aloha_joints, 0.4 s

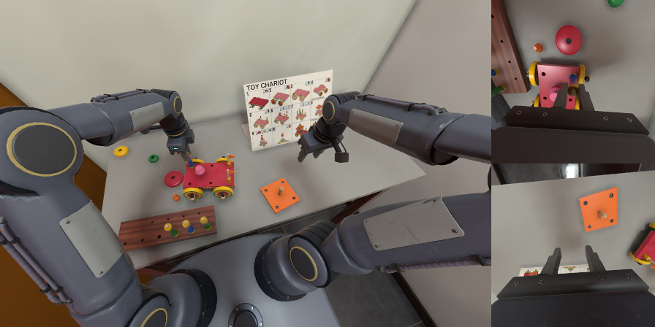R joints -11 -7 -24 120 -24 56 -3, 333 -333 173, 14 1 -99, -1 100 1, 47. L joints -31 38 -12 87 -13 63 -77, 489 62 138, 0 0 -100, 97 -25 0, 20. Torso joints 486. Base. Camera 39 -22 669, 54 -17 -82, -29 -96 0
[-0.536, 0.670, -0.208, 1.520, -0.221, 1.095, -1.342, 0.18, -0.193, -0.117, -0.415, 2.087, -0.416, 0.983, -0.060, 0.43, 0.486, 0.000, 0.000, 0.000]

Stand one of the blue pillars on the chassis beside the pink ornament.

[-0.537, 0.667, -0.208, 1.521, -0.223, 1.096, -1.341, 0.30, -0.193, -0.119, -0.414, 2.086, -0.417, 0.986, -0.059, 0.43, 0.486, 0.000, 0.000, 0.000]
